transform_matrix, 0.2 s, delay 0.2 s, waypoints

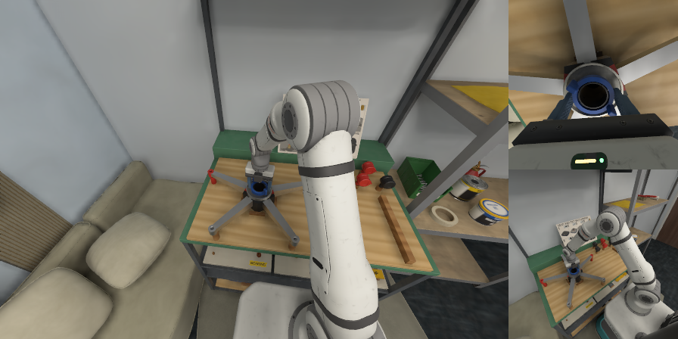R 532 211 114, 0 0 -100, -10 -100 0, 74. Base. Camera 4 161 737, 71 10 -70, 14 -99 0
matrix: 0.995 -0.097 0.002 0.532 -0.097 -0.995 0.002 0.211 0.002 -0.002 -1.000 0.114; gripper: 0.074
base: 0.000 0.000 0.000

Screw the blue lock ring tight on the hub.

matrix: 0.996 -0.093 0.002 0.532 -0.093 -0.996 0.002 0.211 0.002 -0.002 -1.000 0.114; gripper: 0.084
